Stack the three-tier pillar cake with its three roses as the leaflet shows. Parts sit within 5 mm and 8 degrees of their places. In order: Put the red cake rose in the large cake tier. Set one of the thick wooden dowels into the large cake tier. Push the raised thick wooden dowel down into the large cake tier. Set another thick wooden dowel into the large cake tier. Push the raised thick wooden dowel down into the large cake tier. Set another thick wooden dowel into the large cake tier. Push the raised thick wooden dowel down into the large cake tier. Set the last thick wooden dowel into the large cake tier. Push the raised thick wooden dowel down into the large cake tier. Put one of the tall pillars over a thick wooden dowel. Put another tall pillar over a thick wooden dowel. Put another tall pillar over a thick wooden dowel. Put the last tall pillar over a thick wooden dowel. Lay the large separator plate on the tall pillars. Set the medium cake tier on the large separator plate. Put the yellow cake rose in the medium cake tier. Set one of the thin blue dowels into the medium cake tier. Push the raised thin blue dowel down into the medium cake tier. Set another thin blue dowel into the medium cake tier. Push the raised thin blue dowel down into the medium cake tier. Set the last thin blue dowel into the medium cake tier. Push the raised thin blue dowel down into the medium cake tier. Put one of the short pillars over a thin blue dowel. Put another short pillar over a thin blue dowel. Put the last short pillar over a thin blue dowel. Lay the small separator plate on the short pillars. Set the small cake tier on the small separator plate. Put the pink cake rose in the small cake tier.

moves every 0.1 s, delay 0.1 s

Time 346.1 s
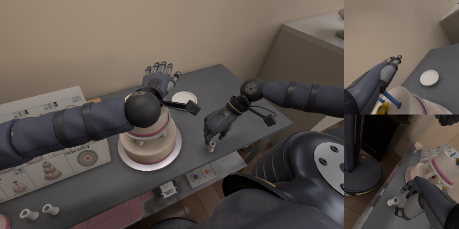C549 R540628329500600500409500459026t515518624i515575626m507543574r490540566l478539560e621558296 L495589349505588547490547412030t555396575i526357597m504347602r483355597l460377585e414562276 E465549

hold
L500505499
L499511499
L499516499
L499518500
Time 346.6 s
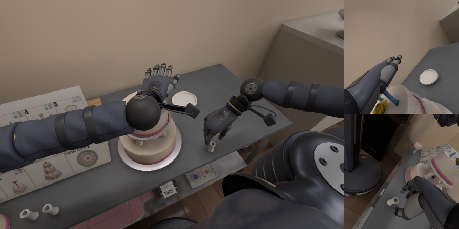C549 R540628329500600500409500459026t515518624i515575626m507543574r490540566l478539560e621558296 L495592349505588547490547412030t555396575i526357597m504347602r483355597l460377585e413563276 E465549

L500519500
L500525500
L500528501e502523496
L499532502e503531494
